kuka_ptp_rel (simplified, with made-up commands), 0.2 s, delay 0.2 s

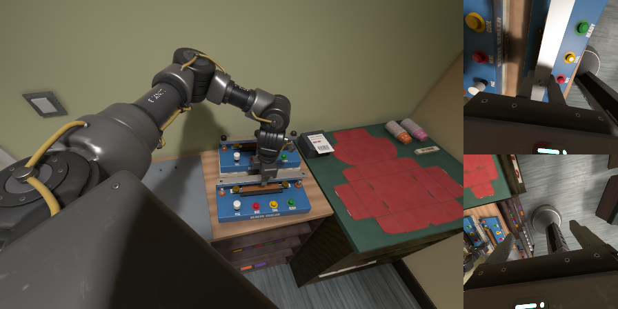R joints 153 42 -119 129 -75 45 -152, 370 -290 1365, 0 0 -100, -61 -79 0, 110. L joints 85 30 -109 96 -69 -6 -69, 512 233 977, 0 0 -100, -70 -72 0, 26. Torso joints 901. Head 40 49. Camera 111 50 1594, 51 42 -75, 64 -77 0

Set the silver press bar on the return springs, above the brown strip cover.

R: PTP_REL {A1 -0.03, A2 -0.09, A3 0.03, A4 -0.03, A5 0.03, A6 0.01, A7 0.06}
L: PTP_REL {A1 -0.44, A2 -0.05, A3 -0.13, A4 -0.57, A5 0.39, A6 -0.19, A7 -0.51}
L: GRIP(18.4)
